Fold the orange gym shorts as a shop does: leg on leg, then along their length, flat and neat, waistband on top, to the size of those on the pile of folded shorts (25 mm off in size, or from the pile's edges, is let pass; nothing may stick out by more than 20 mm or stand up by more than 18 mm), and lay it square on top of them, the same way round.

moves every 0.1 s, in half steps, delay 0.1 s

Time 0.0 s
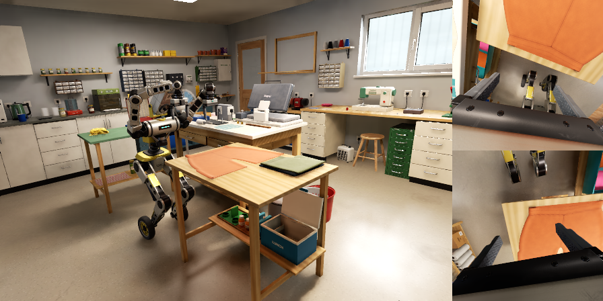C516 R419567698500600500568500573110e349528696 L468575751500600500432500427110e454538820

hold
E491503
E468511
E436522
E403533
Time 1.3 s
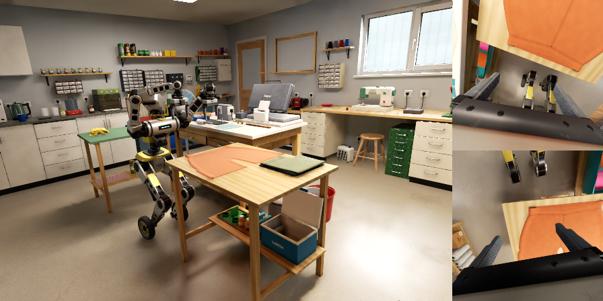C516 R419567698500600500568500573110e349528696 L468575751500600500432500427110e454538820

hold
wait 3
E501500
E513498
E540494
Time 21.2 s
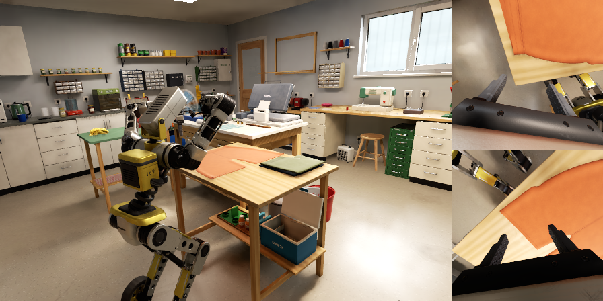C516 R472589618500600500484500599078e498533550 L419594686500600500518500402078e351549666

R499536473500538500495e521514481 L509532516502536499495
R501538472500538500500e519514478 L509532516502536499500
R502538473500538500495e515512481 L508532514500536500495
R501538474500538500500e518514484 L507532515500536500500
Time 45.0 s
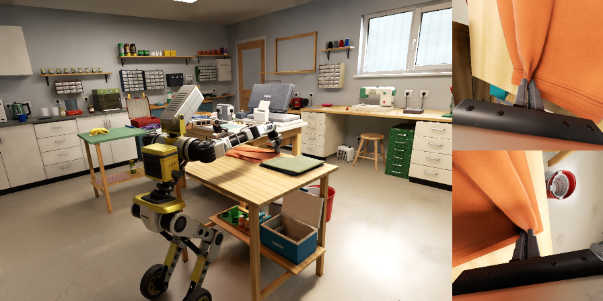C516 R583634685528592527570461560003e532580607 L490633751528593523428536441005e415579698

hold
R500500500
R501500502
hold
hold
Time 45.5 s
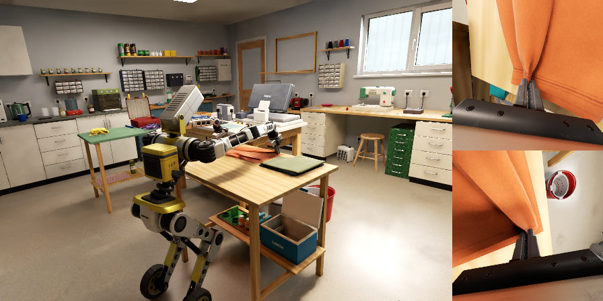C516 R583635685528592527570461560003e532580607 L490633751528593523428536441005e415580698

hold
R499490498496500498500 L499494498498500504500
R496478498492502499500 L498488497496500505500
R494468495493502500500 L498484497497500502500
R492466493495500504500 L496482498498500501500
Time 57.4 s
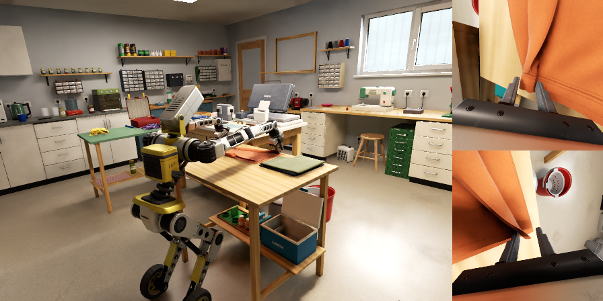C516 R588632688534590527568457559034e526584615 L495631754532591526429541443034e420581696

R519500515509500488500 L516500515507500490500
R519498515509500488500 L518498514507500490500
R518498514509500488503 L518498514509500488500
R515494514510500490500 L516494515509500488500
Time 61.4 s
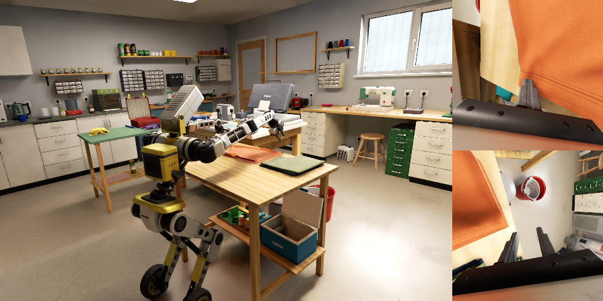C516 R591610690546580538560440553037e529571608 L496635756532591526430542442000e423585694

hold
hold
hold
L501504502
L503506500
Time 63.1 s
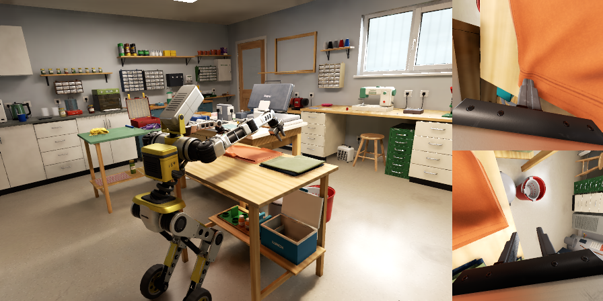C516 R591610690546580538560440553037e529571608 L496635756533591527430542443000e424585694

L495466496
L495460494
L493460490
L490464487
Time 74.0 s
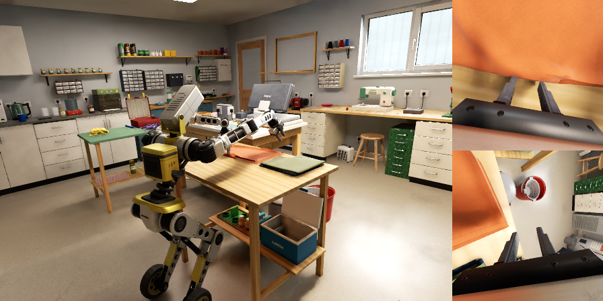C516 R591610690546580538560440553037e529571608 L493633690500600499563500422044e422567690

L498516501
L500514500
L500512500
L500508500
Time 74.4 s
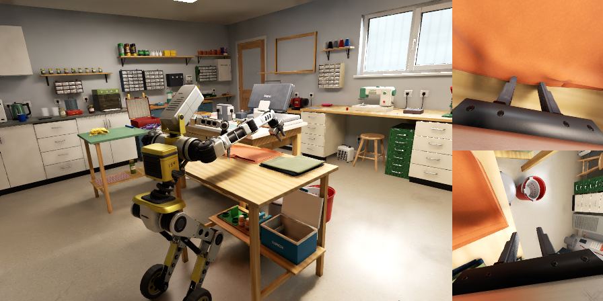C516 R591610690546580538560440553037e529571608 L493637690500600499563500423044e422568691

L500506500
L500506500
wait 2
L500504500
L500496500
L500486500e499490496
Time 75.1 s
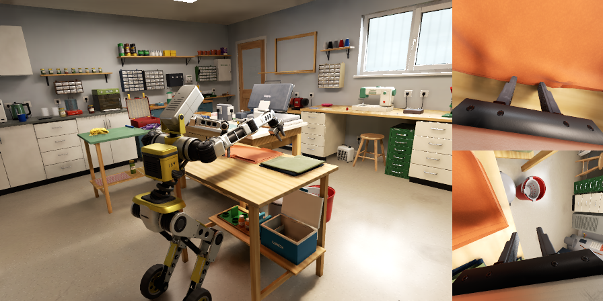C516 R591610690546580538560440553037e529571608 L493637690500600500563500423044e422568691

L500476500e498484494
L502468499500500500504e498484494
L502466499502500499500e496482495
L503468498502500496509
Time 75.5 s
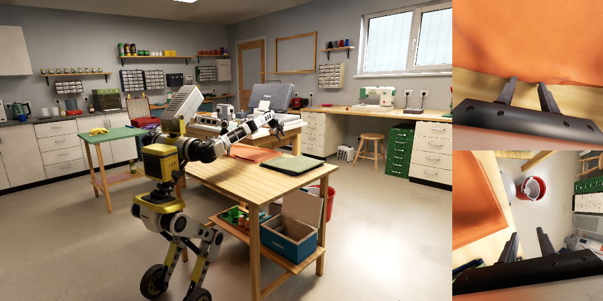C516 R591610690546580538560440553037e529571608 L493631690500600500563500423048e422564689

L505468496504500495500
L509464496505500494508
L511464492507500492500
L513466490508500491506
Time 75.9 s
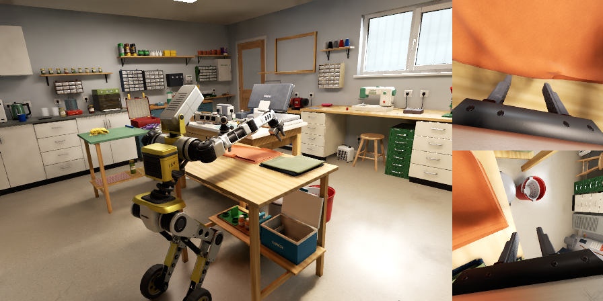C516 R591610691546580538560440553037e529571608 L495624689504600503563500423064e421560688

L513472490508500491500
L512478489507500492500
L507488492
hold
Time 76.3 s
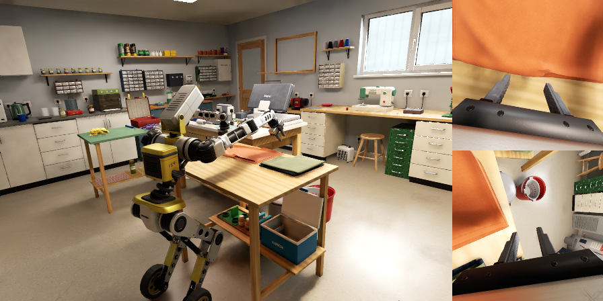C516 R591610690546580538560440553037e529571608 L497618687510599509563500423070e420557687

hold
L502500499
R498500501 L505500496500502500500 B500500503
R494500509500498500500 L506500495 B500500508
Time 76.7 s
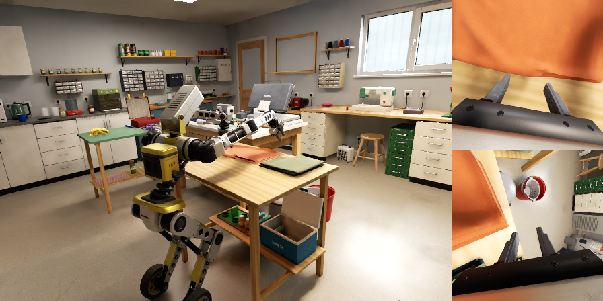C516 R591610691546580538560440553037e529571608 L498618686510599508563500422070e420557687

R489500516 B500500511
R489500516500498500500 L503502498 B500500510
R498500504 L505502496500502500500 B500500506
R507500490 L508500494500504500500
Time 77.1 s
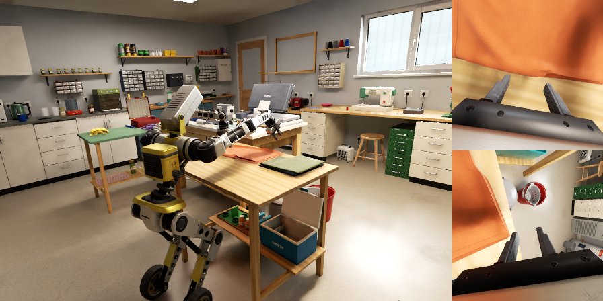C516 R586610698544580540558440556037e527572614 L496618688510599509565500424070e418558686

R513498484500502500500 L510498493e509496491
R510500486500504500500 L509500491500502500500e506496491
R503502493500502500500
hold
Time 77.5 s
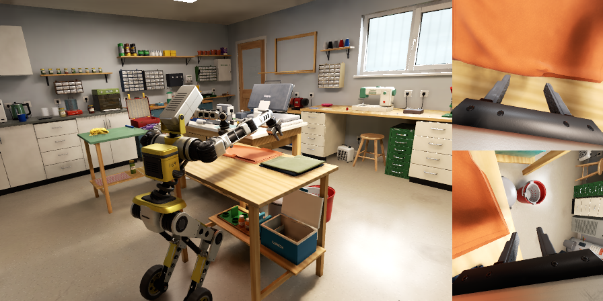C516 R588610695545580539559440555037e529571611 L498618687510599508563500422070e420557685

hold
hold
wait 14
R493500505498496497503 L502500499502500499500
R487502509495490493504 L503500498502500496500
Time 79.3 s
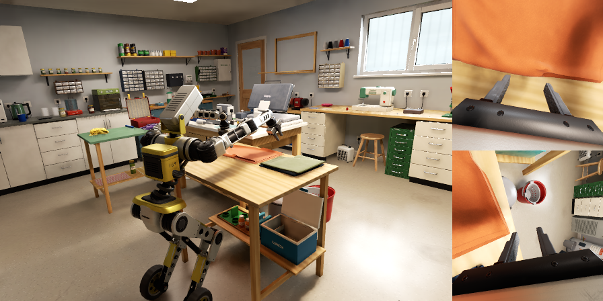C516 R588610696545580539557440556040e529571611 L498618687511599509563500422070e420557685

R482502513493488493500 L506500498504500495500
R482504513493486493503 L506500498504500495500
R480504517491486491500 L508502497505500494500
R480504517490484490503 L508502497505500494500
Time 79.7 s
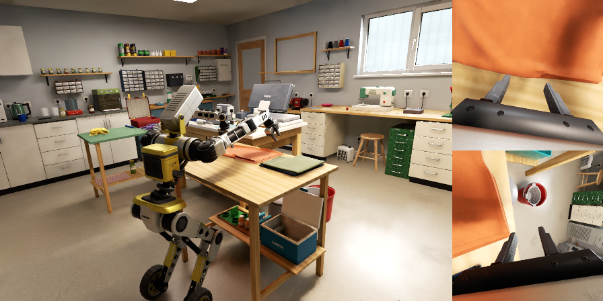C516 R584611699546580539548440565044e527571612 L499618686515598512563500422070e419556685

R476506517490482490500 L508502497505500494500
R477506516490482490503 L509500499505500494500
R476506517487482489500 L509500499505500494500
R472508520487480489503 L508502497505500494500
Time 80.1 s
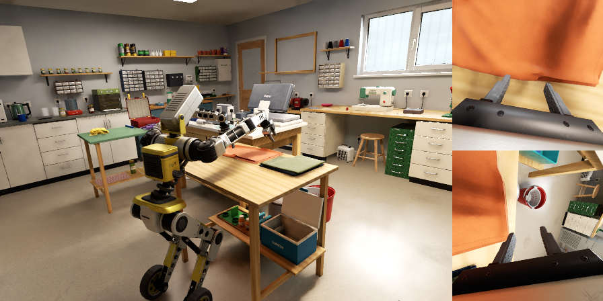C516 R578612703547579539533443575050e526570614 L501619686520597516563500422070e419556684

R471510518487478489500 L509504499506500491500
R474510516487478489503 L509504499506500491500
R473508517486478488500 L510502500505500494500
R471510518486478488500 L510502497505500494500
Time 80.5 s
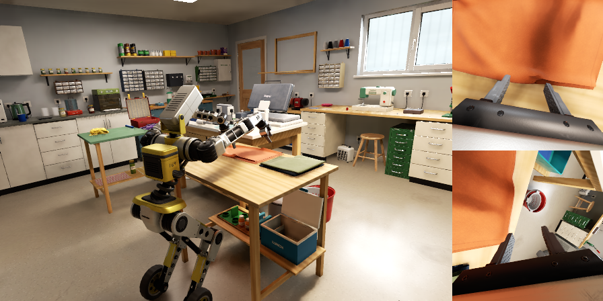C516 R572614707548579539514449585056e524571617 L503619685525595520563500422070e419555684

R473512517485478489500 L510504497507500493500
R473512517485476489505 L510506500505500494500
R473510517486476488500 L510506500505500494500
R473512514486476488500 L510504500505500494500
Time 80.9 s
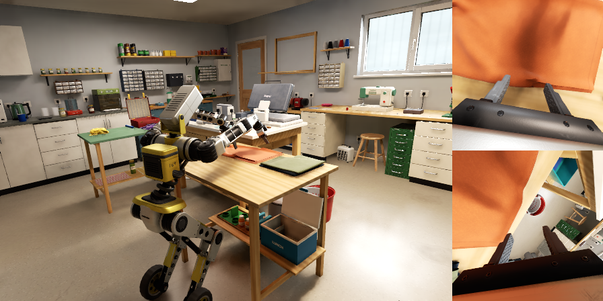C516 R566616710548579539494459591061e521571619 L505620685530592525563500423070e419554683

R473512514486476490500 L510504500504500492500
R476512515486476490504 L508506501505500494500
R477514512486478490500 L508508501504500495500
R477514512485478489500 L508508501504500495500e504496495
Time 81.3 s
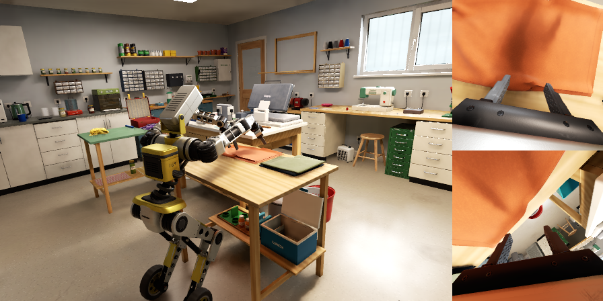C516 R560619713547579539475470592065e519572622 L507622685534590528563500423070e420554683

R478514511484478492500 L510510503504500495500e505496494
R480516510484478492500 L508508501504500495500
R480516510485478493500 L508510501504500495500
R481514508485478493503 L507510503504500495500
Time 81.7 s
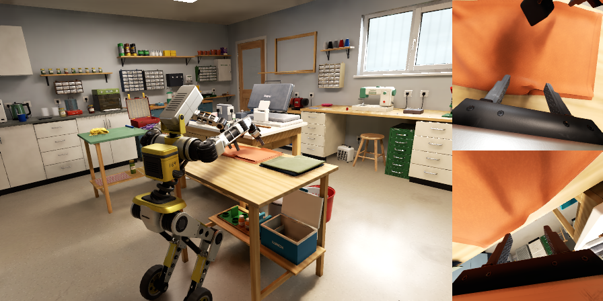C516 R556623716546581537457483589065e516574624 L509624686538588530563500423070e421554682

R480514507488480494500 L507512503
R483514507488482494500 L507510503503500498500
R486514505488482494500 L507510503503500498500
R486512505489484495500 L507510503502500496500
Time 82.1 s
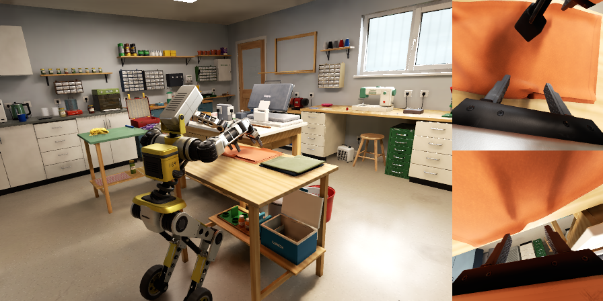C516 R552626717544582536444494583068e514576626 L511626686539586532563500423070e422555682

R488510504490486497500 L507508503502500496500
R488510504492488496503 L504506502
L502504499
R498502501
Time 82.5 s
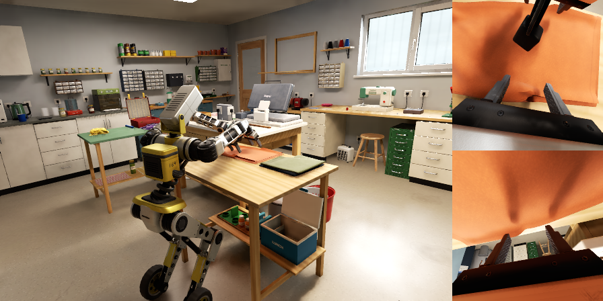C516 R550628718544583535437500578071e513577627 L512627687541585533563500423070e423556682

L500500500
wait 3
R500506500 L500506500
R500512500498498501500 L500512500
R503516500 L500516500
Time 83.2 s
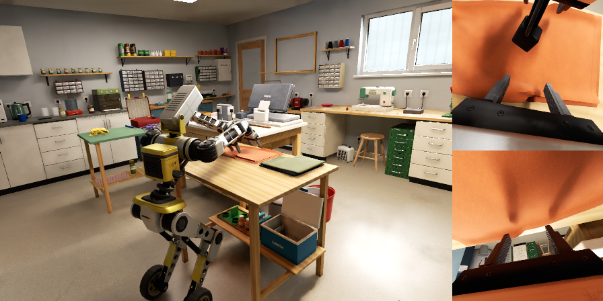C516 R550629718543583535437500577071e513578628 L512629687541585533563500423070e423556682

R501516502 L501518502
R500516503 L501520502502500499500
R501518502 L500518500
R502516499 L500516500
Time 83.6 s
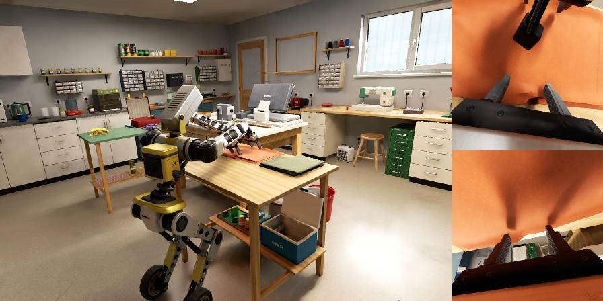C516 R550633718543583535436500577071e513580628 L512633687541585534563500423070e424558682

R502512499 L500512500
R500508500 L501506502
hold
R500500500 L500500500
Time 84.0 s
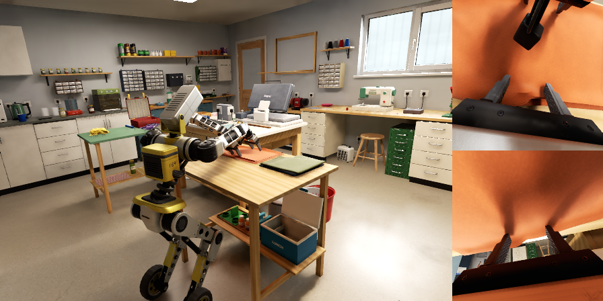C516 R550635718543583535437500577071e513581628 L512635687541585534563500423070e425559682

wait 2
R500502500 L500502500
R500506500 L500504500
R500508500 L500506500
R500508500500500500497
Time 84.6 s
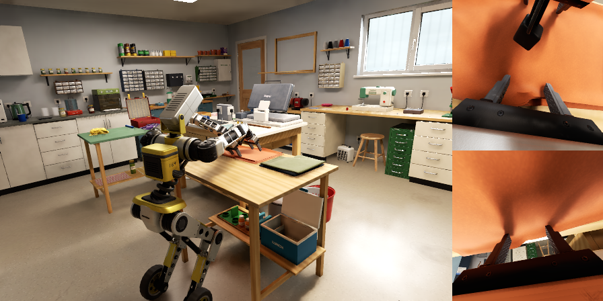C516 R550635718543583535437500577071e513582628 L512635687541584534563500423070e425559682

R500508500 L500504500
R500510500 L500506500
R500510500
R500510500 L500506500
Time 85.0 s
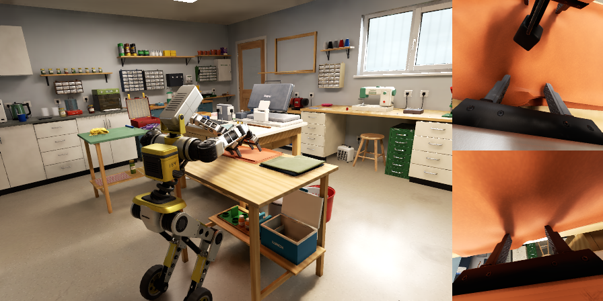C516 R550636718543583536437500577069e513582628 L512636687542584534563500423070e425559682

hold
R500512500 L500506500
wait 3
L500508500
R500512500498500501497 L500508500498500501495
hold
hold
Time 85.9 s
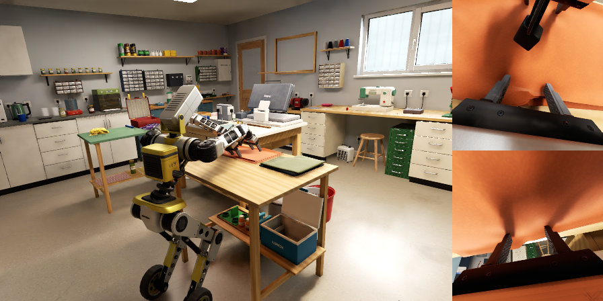C516 R550636718544583536437500577066e513582628 L512636687542584534563500423066e425559682

hold
R500512500500500503494 L501508502498500501496
hold
R500512500498500501500 L500506500
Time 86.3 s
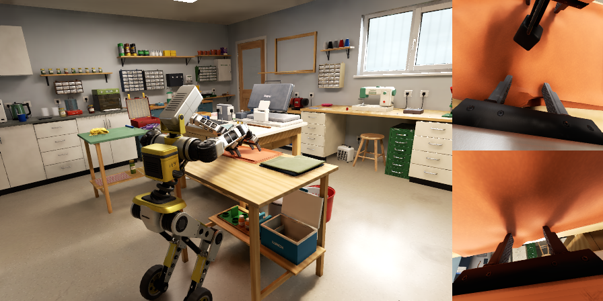C516 R550636718543583536437500577061e513582628 L512636687542584534563500423062e425560682

hold
R500512500498500501496 L500508500500500500495
hold
hold
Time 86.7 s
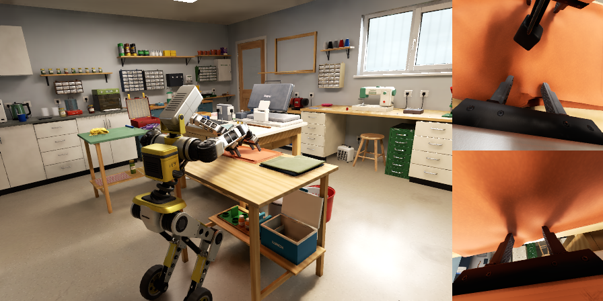C516 R550636718544583536437500577058e513582628 L512636687542584534563500423058e425559682

hold
R500512500498500501495 L501508502500502503496
hold
L500508500498500501500
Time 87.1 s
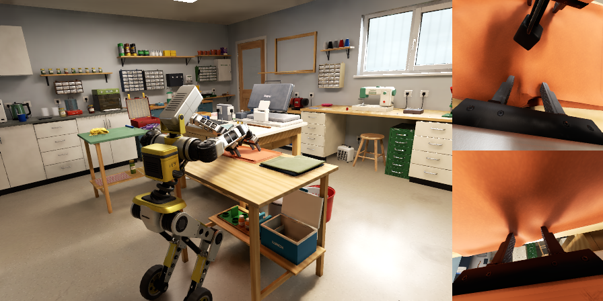C516 R550636718544583536437500577054e513582628 L512636687542584534563500422055e425560682

hold
R499512498500500503495 L500508500498500501495
hold
R500512500498500501500
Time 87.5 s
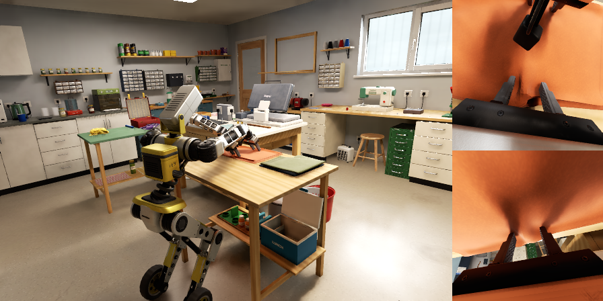C516 R550636718543583536436500577049e513582628 L512636687542584534563500422050e425560683

hold
R500514500498500501496 L501508502500500500495
hold
R499512498 L500508500
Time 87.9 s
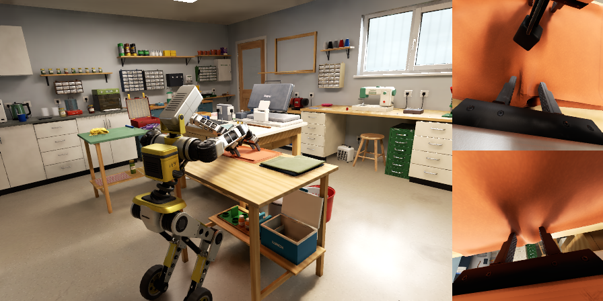C516 R550636718544583536436500577046e513582628 L512636687542584534563500422046e425560682

hold
R500514500498500501495 L500508500500500503495
hold
R500512500 L500510500498500501500
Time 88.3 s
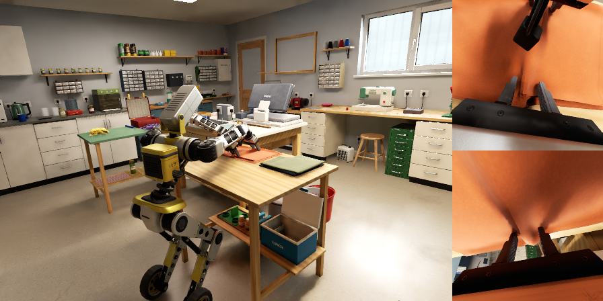C516 R550636718544582536436500577042e513582628 L512636687542584534563500422042e425560682

hold
R500512500500500503495 L500510500498500501495
hold
hold
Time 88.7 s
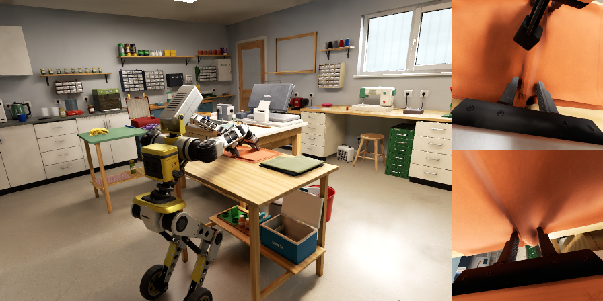C516 R550636718543583536436500577038e513582628 L512636687542584534563500423038e425560682

hold
R500512500498500501495 L500508500498500501496
hold
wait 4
R500512500498500501496 L498510501500500503494
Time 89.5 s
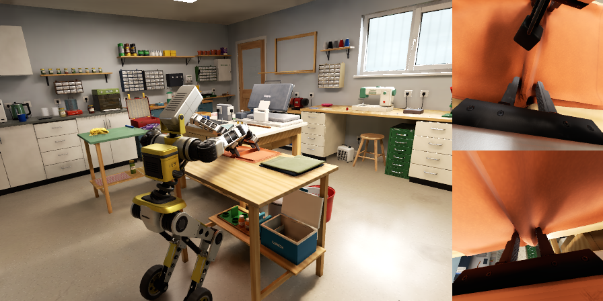C516 R550636718543583536436500577034e513582628 L512636687542584534563500423035e425560683

hold
L500508500
hold
R499512498498500501495 L500508500500500500495
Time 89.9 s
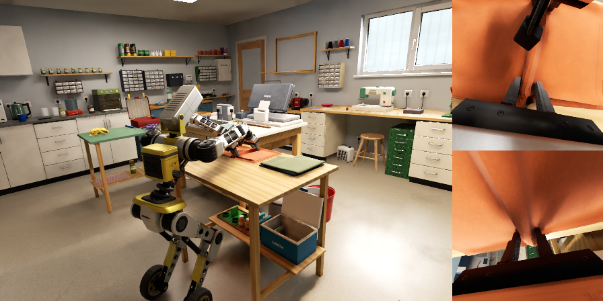C516 R550636718544583536436500577030e513582628 L512636687541584534563500423030e425560682

hold
R500510500
hold
R500512500500500503495 L500508503498500501495
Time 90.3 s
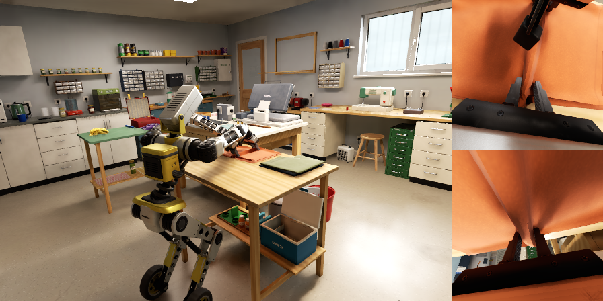C516 R550636718544583536436500577026e513582628 L512636687542584534563500423026e425559682

hold
hold
R500510500 L500510503500500503500
R500510500498500501495 L498510501500500503495
L498508501
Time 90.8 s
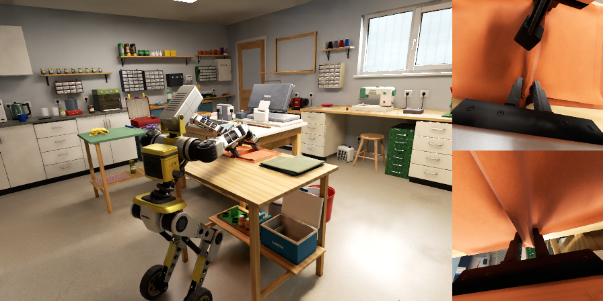C516 R550636718543583536436500577019e513582628 L512636687542584534563500422020e425560683

hold
hold
R498510501498500501491 L500508503500500503490
R498510501498500501491 L500510503500500503490
R500510500498500501493 L498510501500500503493
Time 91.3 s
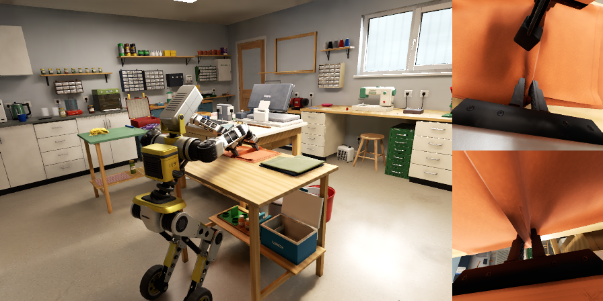C516 R550636718543583536436500577014e513582628 L512635687542584534563500423014e425560683

R500510500498500501493 L498510501500500500493
R500510500498500501493 L498510501500500500494
R500510500498500501493 L498510501500500503494
R500510500500500503494 L498510501500500503495
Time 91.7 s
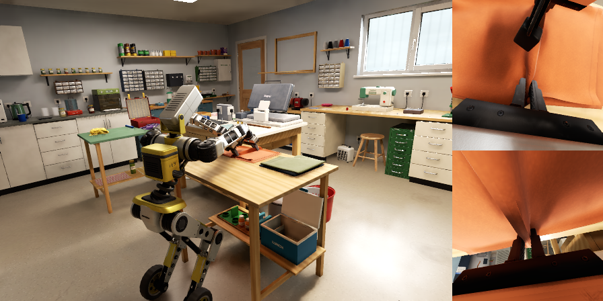C516 R550636718543583536436500577013e513582628 L512635687543584534563499423011e425559683

hold
L498510501
L498508501
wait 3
L498508501
hold
hold
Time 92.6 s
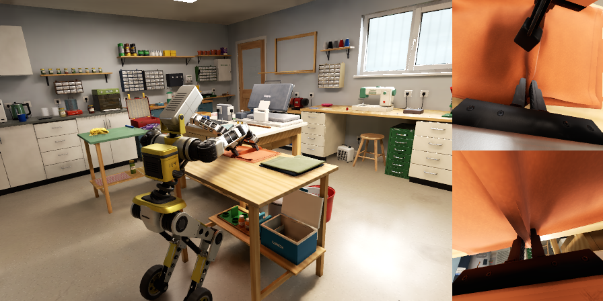C516 R550636718543583536436500577013e513582628 L512635687542584534563499423010e425559683

R500504500 L498502501
R499498498 L498498501
R500490500 L498492501500500503500
R500484500500502500494 L497486500500500503500
R500480500499502498494 L497482500
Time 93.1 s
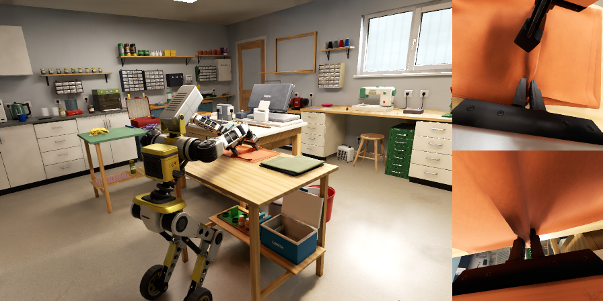C516 R550634718543583535436500577011e513581628 L512633687541584534563500423008e424559683

R500478500499500498495 L500478500
R500476500 L500478500
R500476500 L500476500
R500476500 L500476500
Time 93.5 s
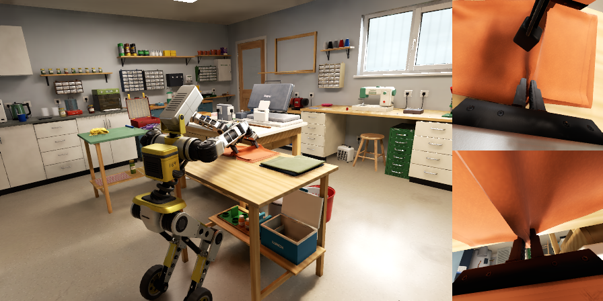C516 R550629718543583535437501577011e512579628 L512629687541585534563500423008e423557683

R500476500 L500476500
R500476500 L499478498
R499478498 L499478498501500502500
R499480498 L500480500
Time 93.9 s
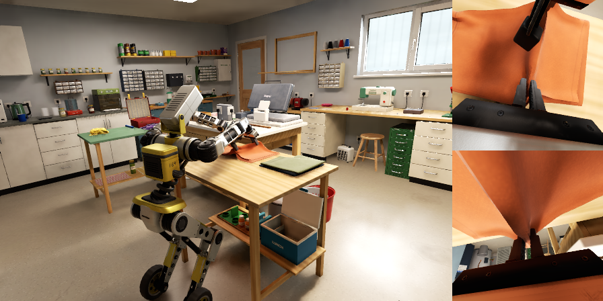C516 R550624718543583535437500577011e512576628 L512623687541585534563500423008e422555682

R500482500 L500482500
R501484502 L500484500e497490495
R500486500 L500488500e497492495
R500492500500502500500 L500494500e499496498
